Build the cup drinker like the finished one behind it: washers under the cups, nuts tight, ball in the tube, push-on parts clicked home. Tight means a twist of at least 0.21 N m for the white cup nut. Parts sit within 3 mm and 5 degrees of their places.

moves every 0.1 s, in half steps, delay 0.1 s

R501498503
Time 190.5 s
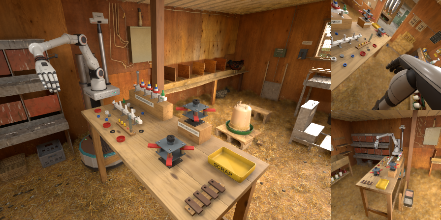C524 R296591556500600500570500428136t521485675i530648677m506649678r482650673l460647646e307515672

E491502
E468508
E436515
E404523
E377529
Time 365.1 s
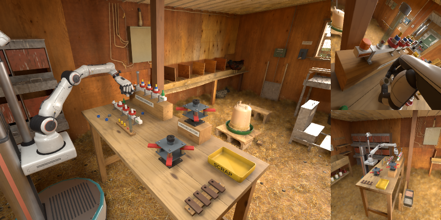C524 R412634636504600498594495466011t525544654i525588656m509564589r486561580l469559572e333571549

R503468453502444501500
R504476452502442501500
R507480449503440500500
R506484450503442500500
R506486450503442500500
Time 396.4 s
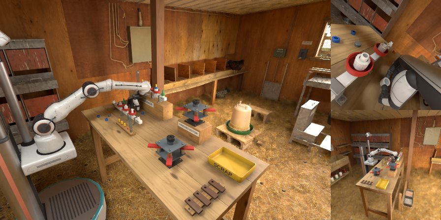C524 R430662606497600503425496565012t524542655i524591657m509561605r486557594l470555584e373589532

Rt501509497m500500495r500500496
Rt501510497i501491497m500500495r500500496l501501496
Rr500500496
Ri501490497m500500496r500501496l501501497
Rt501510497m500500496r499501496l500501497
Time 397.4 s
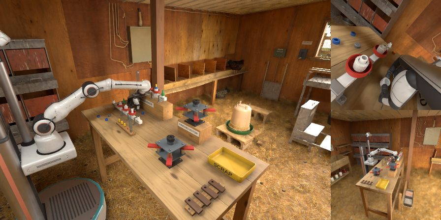C524 R430660606497600503425496565010t525544654i525589656m509562591r486559582l469559574e373588532

R508432437500510500500
R511432422500512500500
R511436418499512502500
R511438415499514502500
R510440412499514502500
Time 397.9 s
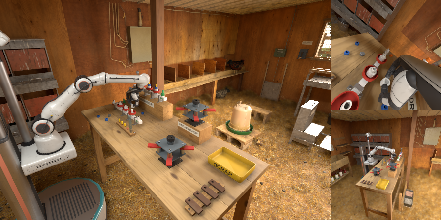C524 R432641589498600504431496572011t525544654i525589656m509563589r486560580l469559572e367574521

R510440412499514502500
R511448415499512502500
R509454421497512500500
R508468440497510500500
R504480459
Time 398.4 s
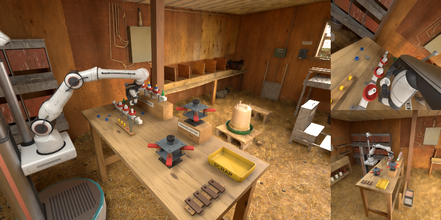C524 R435628568498600505440495580011t525544654i525589656m509563589r486560580l469559572e362564508

R503494475497502500500
R502498487497502500500
R497498493499502502500
hold
R498498499
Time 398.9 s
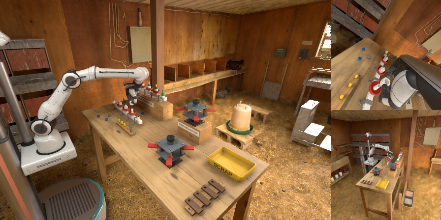C524 R436624559498600504444496582011t525544654i525589656m509563589r486560580l469559572e361563506

hold
hold
hold
hold
R498502499507500505500
R501510498513500509500
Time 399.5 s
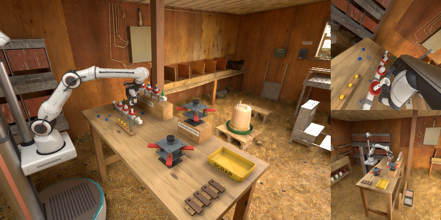C524 R436624560497600504444495583011t525544654i525589656m509563589r486560580l469559572e361563506

R502526497513500509500
R500538497511500508500
R498534499
R498528499
R497518500
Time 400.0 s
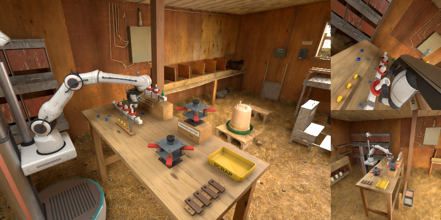C524 R437632560491599514445483582011t525544654i525589656m509563589r486560580l469559572e365566504

R497512500
R496506502
R494502505
R494502505493500495500
R496502502488500489500
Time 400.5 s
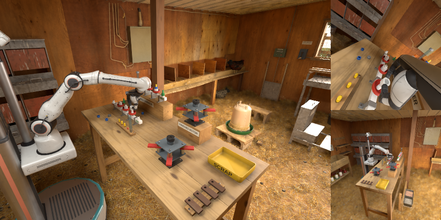C524 R436635560491599513445484582011t525544654i525589656m509563589r486560580l469559572e365566505

R497502500488500489500
R497500500489500492500
R498500499493500495500
R498498499
hold
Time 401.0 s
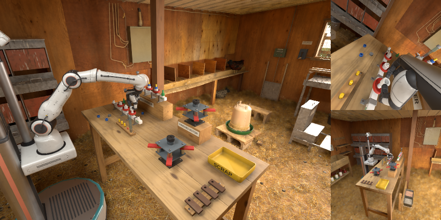C524 R436636560497600504444496583011t525544654i525589656m509563589r486560580l469559572e361564506

hold
R498516499
R498532499
R497532500
R497520500
R497510498
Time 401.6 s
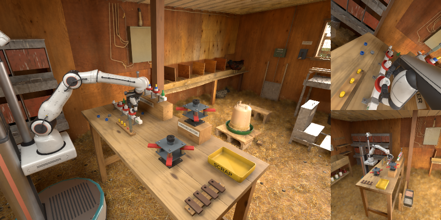C524 R436641560497600504444496583011t525544654i525589656m509563589r486560580l469559572e362564506

hold
hold
R498500499500502500500t502515495i503485493m500501500r500501500l500500501
R498498499500508500500t502517494i503483492
R498498499500524500500t502518493i503482491l501500500
R498498499500540500500
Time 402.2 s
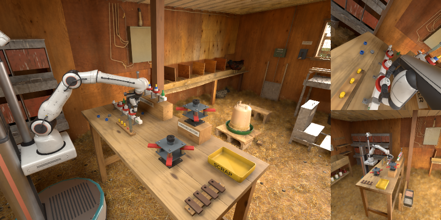C524 R436642560498600504446496584011t525544654i526589656m509564589r486561580l468559573e361564506

R498498499500548500500r499501499
R500498497501554498500
R500498497501556498500
R500498497501554498500
R500498497501550498500
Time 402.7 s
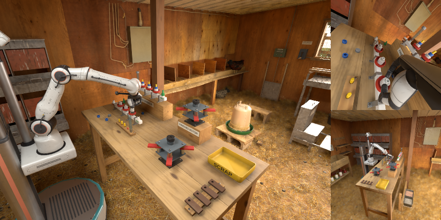C524 R436642560498600504483496598011t525544654i526589656m509564589r485561579l469559572e349555501

R500498497500542497500
R498498499500524497500
hold
hold
R497500500t501513495i501486494
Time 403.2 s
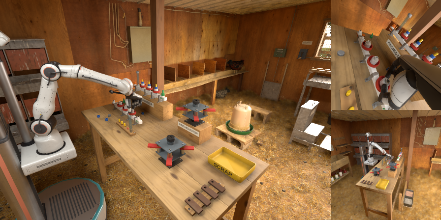C524 R436642560500600504519496598011t525544654i526589656m509564589r485561579l469559572e339550499

Rt500505498i500495498
R497500500t500499500i501500500l500500501
Rt500499500i501501500l500500501
R496500492t500498500i500502500l501500500
R496500485t500498500i500503500l501500500
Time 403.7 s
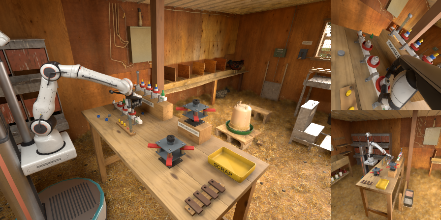C524 R436642560501600504519496598013t525542654i526590656m509564589r485561579l468559573e338550499

R509498480i500502500
R522498476i500500499
R520500468
R513500468i500495498
R514500500500492500500i501492498
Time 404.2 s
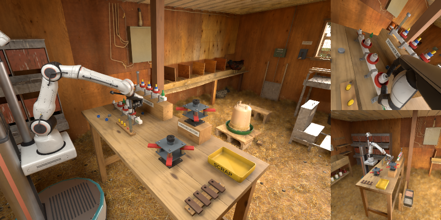C524 R439642556501600504518496598020t525540654i524599658m509564589r485561579l469559572e340551498

R519500535500486500500i502491497r501500500l499500500
R514500556500488500500i501494498
R503498556i500501500m500499505r501499502l500499502
R490498525t499499500i499503501m500498510r499500506l503496505
R477496494m500498510r499498505l502498505
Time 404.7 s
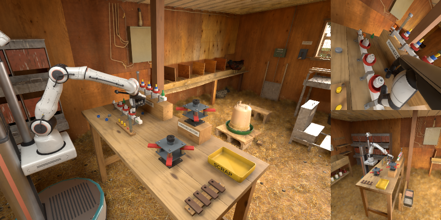C524 R442643564500600504511496599015t525540654i526590655m509563591r486561580l468559573e347554502

R467496481i499502501m500500507r499499503
R459498486t503501500m500500503r500500503l500500502
R458498500t505502500r500500503l501499503
R465498515t504503500l501500502
R476498524t503504499r500499502l501500502
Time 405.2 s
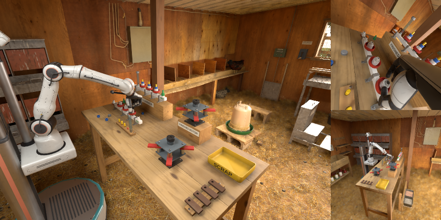C524 R436642562501600504511496599020t522537655i524594656m509562601r486560587l469556579e340551500

R483498525t502505499
R483498493500492500500t500505499r500499501
R479498456500486500500r500499501l500500501
R486498436500490500500t498499500m500500502r500499502l500500502
R497498442m500500503r500500502
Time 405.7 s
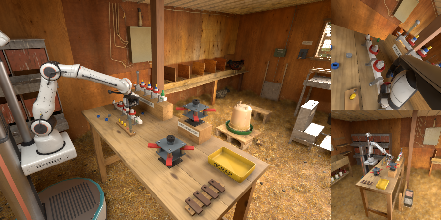C524 R429642562501600504506496600015t526542654i524594656m509562602r486558589l470556581e337549499

R510498472r500500503l501500502
R519498504t499499500m500500502r500499502
R528500520r500499502
R533500516l500500501
R537498499
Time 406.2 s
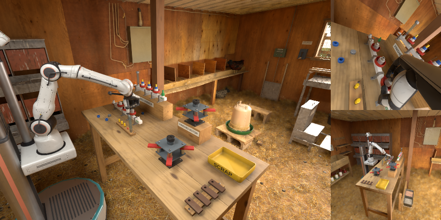C524 R432642558500600504504496600017t524540654i525595656m509561605r486557593l470556584e340550499

R536498484
R525498471i500497499
R515498472501500498500
R513498502501492498500i501494498
R514500536500486500500i501493498
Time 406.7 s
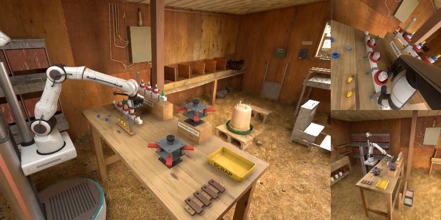C524 R440642555500600504504496600019t524539654i523598658m509561605r486557594l469556585e346553499

R506500558500490500500i500495499
R495498555i500500501
R484496523
R480498491i500502500
R470498477
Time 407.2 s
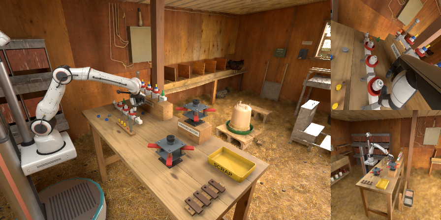C524 R441642565500600504497496600017t523539654i524593657m509561605r486557594l469556585e350556503

R461498480t504500500
R457498495t505502500
R463498508
R471498521t503504499
R480496522500498500500
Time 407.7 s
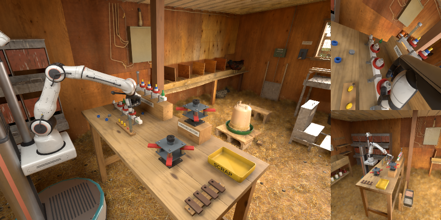C524 R434642562500600505497495600020t524536655i524594656m509561605r486557594l469556585e343552501

R484496491500492500500t500504499
R486498454500486500500
R494498435t498500500
R506498443t498498500
R514498473
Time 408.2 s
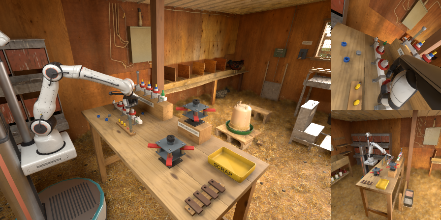C524 R429642558501600505490496599015t526541654i524594656m509561605r486557594l469556585e341551499

R517500507
R524500522
R531500519
R537498504500500500500
R534498490i499498500
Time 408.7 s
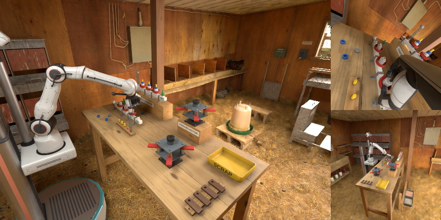C524 R435642558500600504490496599018t524539654i525595657m509561605r486557594l469556585e346553500

R529498476
R520498475501500498500i500496499
R515498503500492497500i501494498
R509500533500486500500
R504500532500490500500
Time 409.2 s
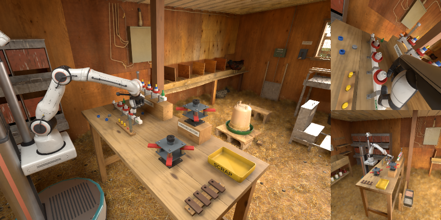C524 R442642557500600504488496599018t524539654i524595657m509561605r486557594l469556585e353557501

Ri500501500
R498496499
hold
R498498503
R491498523
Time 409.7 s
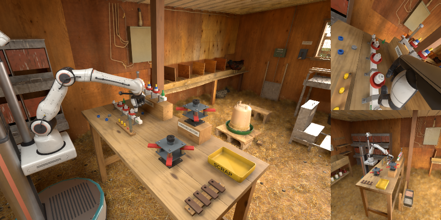C524 R443642561499600504483496599017t524539654i524594656m509561605r486557594l469556585e355559503

R484498540
R480500522
R481498489
R474498474
R464498475t504501501
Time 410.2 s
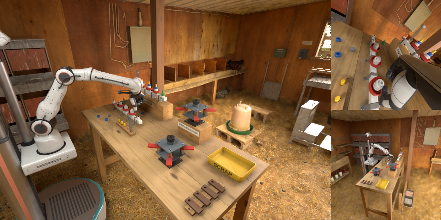C524 R440642566500600504483496598017t521539654i524594656m509561605r486557594l469556585e353558504

R459498489t505502500
R462498502t505503500
R469500517t504504499
R476498520500498500500t502505499
R485498490500492500500
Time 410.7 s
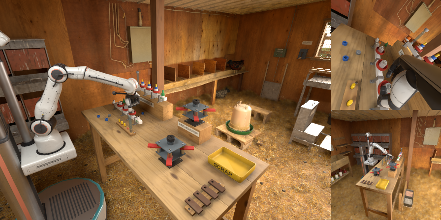C524 R431642564500600505483495598018t526538655i524594656m509561605r486557594l469556585e346553502

R492498453500486500500t499502499
R503496436t498499500
R513496443500496503500t498498500
R517498475
R518500510t499499500
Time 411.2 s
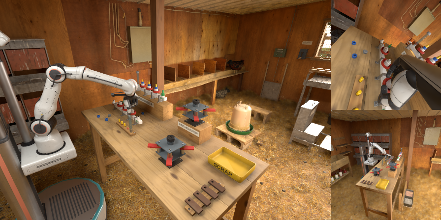C524 R430642554500600505476495597016t525540654i524594656m509561605r486557594l469556585e346553499

R520500527
R527500524498500499500
R535498510
R536498494
R531498480
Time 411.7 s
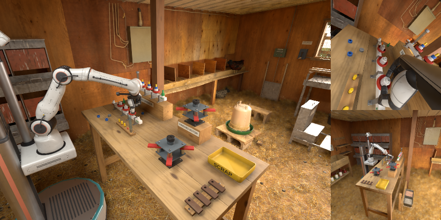C524 R436642559499600504476496597018t524539654i524595656m509561605r486557594l469556585e353557502

R523500477i500497500
R511500505501492498500i500495499
R501502540500486500500
R490502556500490500500
R480498549i500500501
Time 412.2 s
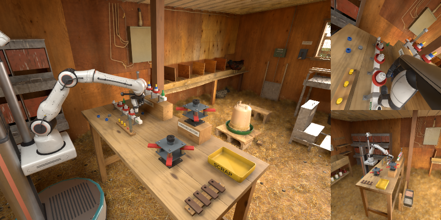C524 R442642561498600504471495595017t524539654i524593656m509561605r486557594l469556585e359562504

R477494518i500501500
R481496485
R477498470
R469500471t504501500
R463498484t505503500
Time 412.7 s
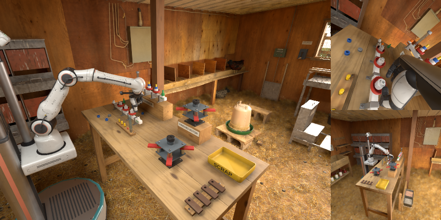C524 R438642564499600504469496595019t520537655i524594656m509561605r486557594l469556585e356559504

R461498497t505504500
R465498512
R474498516t502505499
R486498488498492499500t500504499
R497498452500484500500t499502499
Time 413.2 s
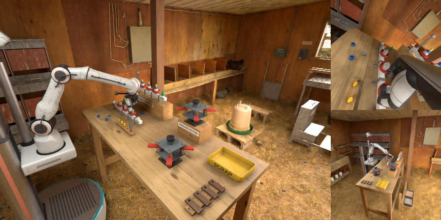C524 R429642564499600505469495595017t527540655i524594656m509561605r486557594l469556585e349555503

R512498438t498499500
R523500446t498498500
R520500478
R514498512t499499500
R514498529
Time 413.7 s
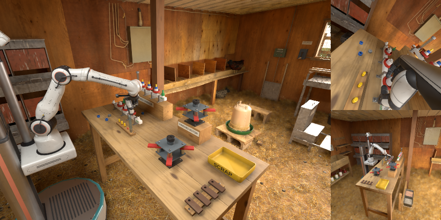C524 R432642553499600505463495593016t525540654i524594656m509561605r486557594l469556585e352557501

R524498529
R535498517498500499500
R536498501
R532500486i499498500
R525502481501500498500i500497500
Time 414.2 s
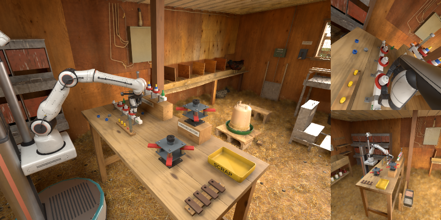C524 R438642559498600504462496592018t524540655i524596657m509561605r486557594l469556585e359561504

R510502507501492498500i500496500
R496502541500486500500i500495499
R481500558i500497499
R471498548i500500499
R475496514501498498500i500501500
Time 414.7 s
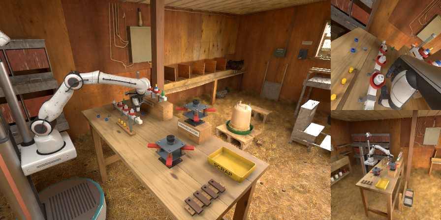C524 R441643565497600504456496590017t524539655i524593656m509561605r486557594l469556585e363565507

R484496481
R482498466
R476498464t505500500
R481500475
R495500487t505503500
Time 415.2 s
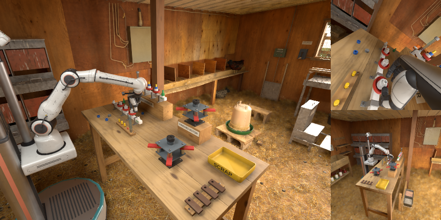C524 R437642563499600504455496589019t521537655i524594656m509561605r486557594l469556585e358561505

R502500494
Rt500501500
Rt498500500
Rt498499500
Rt499502500i500497500
R500500497t500505500i501495500
